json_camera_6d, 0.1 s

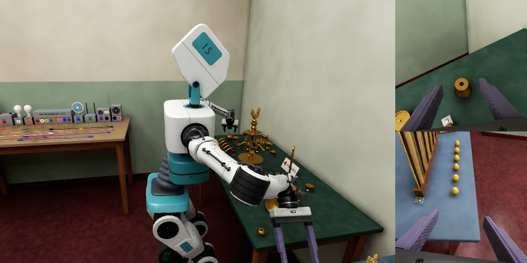R 326 418 717, 5 91 -42, -100 1 -9, 91. L 277 -7 1940, 12 43 90, 98 8 -17, 74. Base. Camera 741, 2 -94 -34
{"right": {"position": [0.326, 0.418, 0.717], "rotation": [0.079, -0.419, -0.905, -0.996, 0.011, -0.093], "gripper": 0.091}, "left": {"position": [0.277, -0.007, 1.940], "rotation": [0.142, -0.899, 0.414, 0.983, 0.079, -0.166], "gripper": 0.074}, "base": [0.000, 0.000, 0.000]}

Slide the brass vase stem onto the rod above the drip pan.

{"right": {"position": [0.326, 0.419, 0.714], "rotation": [0.075, -0.422, -0.904, -0.996, 0.010, -0.088], "gripper": 0.091}, "left": {"position": [0.277, -0.006, 1.940], "rotation": [0.142, -0.899, 0.414, 0.983, 0.079, -0.166], "gripper": 0.074}, "base": [0.000, 0.000, 0.000]}
